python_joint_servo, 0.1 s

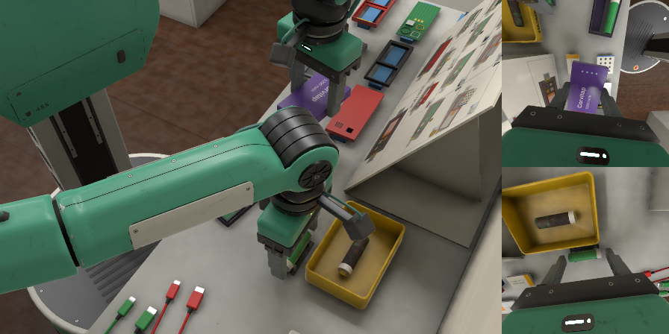R joints 95 6 -95 84 -85 86 -123, 568 89 26, 0 0 -100, 35 -94 0, 78. L joints 107 59 -93 129 104 -93 -12, 433 242 112, 1 -1 -100, -99 -14 0, 59. Torso joints 517. Camera 861 -170 704, -51 34 -79, 61 79 -5
right.servo_j([1.656, 0.100, -1.655, 1.471, -1.480, 1.503, -2.138])
right.gripper.move(0.078)
left.servo_j([1.872, 1.029, -1.617, 2.248, 1.818, -1.628, -0.210])
left.gripper.move(0.059)
torso.move(0.517)

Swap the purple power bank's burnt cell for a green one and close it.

right.servo_j([1.656, 0.102, -1.655, 1.472, -1.479, 1.504, -2.139])
right.gripper.move(0.058)
left.gripper.move(0.045)
